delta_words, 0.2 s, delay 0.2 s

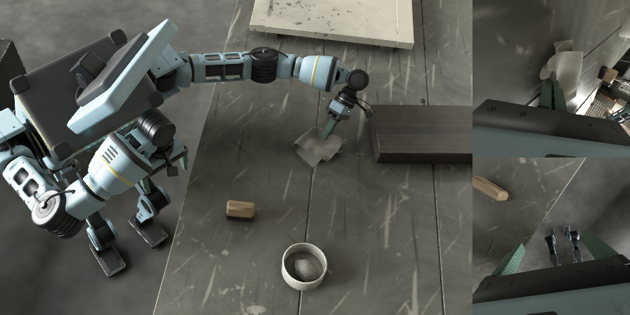R -179 1142 779, 0 100 0, -77 0 -63, 110. L 308 1321 1067, -44 74 -51, -48 -68 -56, 2. Camera 1347, 1 80 59, 100 -1 0

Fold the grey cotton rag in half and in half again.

R right 0 L left 18 up 37 near 20 tipaway 5 tipright 5 close 2
